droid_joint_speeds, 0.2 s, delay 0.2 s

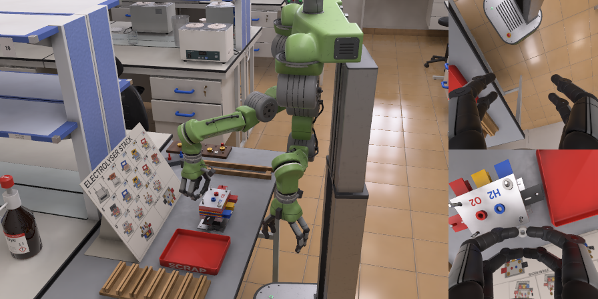R joints -42 -8 79 24 39 -118 21, 422 106 122, 0 0 -100, 49 87 0, 10, tips 18 -13 130, 18 12 131, -18 6 128, -18 -6 128. L joints 78 -55 42 126 61 -149 -51, 113 348 131, 0 0 -100, -83 56 0, 93, tips 18 54 147, 18 -54 147, -18 -55 146, -18 55 147. Torso joints 828. Base. Camera 180 1517 1076, 8 -88 -48, -100 -8 -4

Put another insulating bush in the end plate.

[-0.03, -0.02, 0.01, 0.01, -0.01, 0.01, 0.02, 1.00, 0.000, 0.000, 0.000, 0.000, 0.000, 0.000, 0.000, 0.000, 0.000, 0.000, 0.000, 0.000, 0.00, 0.00, 0.00, 0.00, 0.00, 0.00, 0.00, 0.26, 0.000, 0.000, 0.000, 0.000, 0.000, 0.000, 0.000, 0.000, 0.000, 0.000, 0.000, 0.000, 0.000, 0.000, 0.000, 0.00]
